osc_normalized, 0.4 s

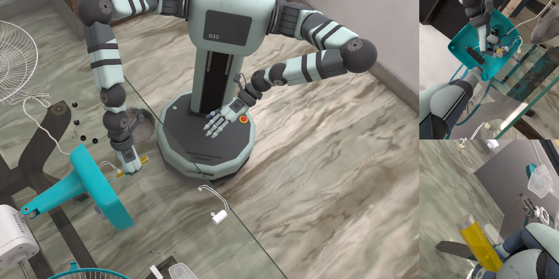R 570 -225 56, -5 -17 -98, 74 65 -15, 0, tips 14 36 103, 15 42 104, 5 39 52, -9 36 47. L 386 35 101, 23 -18 -96, -74 60 -29, 24, tips 47 -87 62, 23 -122 80, 4 -126 89, -15 -121 82. Camera 1059 -27 1133, -51 3 -86, -13 99 11

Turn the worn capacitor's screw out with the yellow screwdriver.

[0.012, 0.016, 0.003, 0.325, -0.332, -0.057, 1.00, 0.000, 0.000, 0.000, 0.000, 0.000, 0.000, 0.000, 0.000, 0.000, 0.000, 0.000, 0.000, 0.000, 0.000, 0.000, 0.000, 0.000, 0.000, 0.39, 0.000, 0.000, 0.000, 0.000, 0.000, 0.000, 0.000, 0.011, 0.011, 0.000, 0.000, 0.000]
